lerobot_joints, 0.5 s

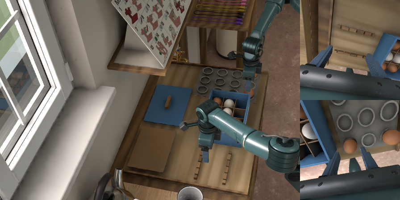R joints 113 58 -122 124 -86 74 -106, 371 -237 93, 0 0 -100, -20 -98 0, 53. L joints 106 27 -110 79 -74 80 -143, 539 144 139, 0 0 -100, -19 -98 0, 86. Torso joints 398. Base. Camera 513 1111 1428, 15 -68 -72, -99 -10 -11
{"right_j1.pos": 113.4, "right_j2.pos": 58.1, "right_j3.pos": -121.7, "right_j4.pos": 124.2, "right_j5.pos": -86.2, "right_j6.pos": 73.5, "right_j7.pos": -106.5, "right_grip.pos": 48, "left_j1.pos": 105.6, "left_j2.pos": 26.6, "left_j3.pos": -110.3, "left_j4.pos": 78.7, "left_j5.pos": -73.6, "left_j6.pos": 80.4, "left_j7.pos": -142.8, "left_grip.pos": 78, "t1.pos": 397.8, "forward.pos": 0.0, "left.pos": 0.0, "turn_left.pos": 0.0}

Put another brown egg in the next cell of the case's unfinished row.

{"right_j1.pos": 111.9, "right_j2.pos": 57.1, "right_j3.pos": -124.9, "right_j4.pos": 124.1, "right_j5.pos": -89.0, "right_j6.pos": 70.0, "right_j7.pos": -105.9, "right_grip.pos": 48, "left_j1.pos": 105.8, "left_j2.pos": 26.7, "left_j3.pos": -110.3, "left_j4.pos": 78.7, "left_j5.pos": -73.5, "left_j6.pos": 80.6, "left_j7.pos": -142.9, "left_grip.pos": 78, "t1.pos": 395.9, "forward.pos": 0.0, "left.pos": 0.0, "turn_left.pos": 0.0}
